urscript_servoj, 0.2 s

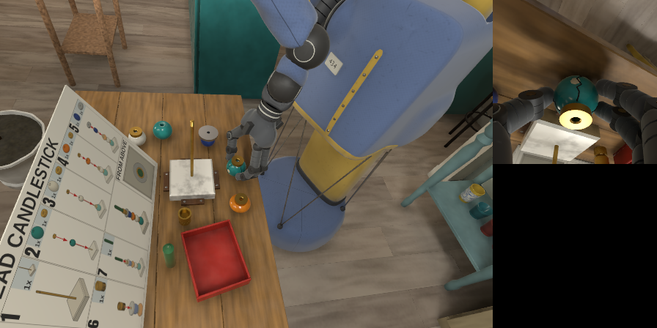R joints 126 10 -112 137 -66 -3 124, 536 40 33, 34 0 -94, 0 100 0, 49, tips 0 -36 177, 15 34 178, -15 35 178. Torso joints 465. Camera 862 399 663, -44 -44 -79, -82 54 16
servoj([2.1934, 0.1694, -1.9557, 2.3896, -1.1435, -0.0482, 2.1602])
rq_move(174)
set_thumb([0.000, -0.036, 0.177])
set_index([0.015, 0.034, 0.178])
set_middle([-0.015, 0.035, 0.178])
set_torso([0.465])

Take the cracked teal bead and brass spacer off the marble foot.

servoj([2.1850, 0.2117, -1.9421, 2.3498, -1.1249, 0.0487, 2.0881])
rq_move(169)
set_thumb([0.000, -0.037, 0.177])
set_index([0.015, 0.035, 0.178])
set_middle([-0.015, 0.036, 0.178])
